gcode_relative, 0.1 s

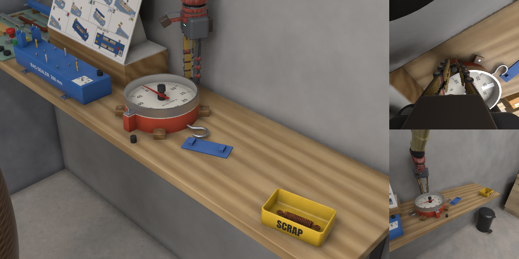R 796 -112 78, -1 0 -100, -58 -81 1, 23. Camera -236 -845 723, 68 48 -55, 58 -82 0

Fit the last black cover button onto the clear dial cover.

G91 G1 X0.4 Y0.2 Z9.2
